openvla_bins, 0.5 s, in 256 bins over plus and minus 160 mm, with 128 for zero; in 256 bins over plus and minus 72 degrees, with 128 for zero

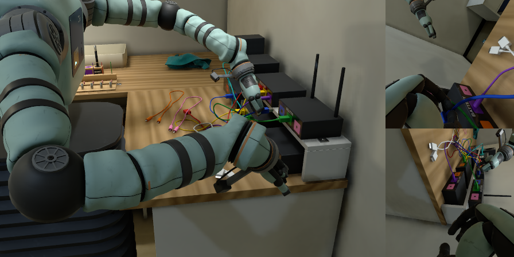R 188 115 711, 63 73 27, 12 -43 90, 8, tips 14 25 91, 15 54 92, 5 37 63. L 186 -39 1026, 36 83 42, -21 -37 91, 0, tips 14 -31 90, 16 -43 91, 6 -38 53. Base. Camera 531, -2 -90 -43

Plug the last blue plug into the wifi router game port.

128 128 128 128 128 128 26 128 128 128 128 128 128 128 128 128 141 129 131 128 128 128 0 128 131 130 127 125 130 128 128 128 128 128 128
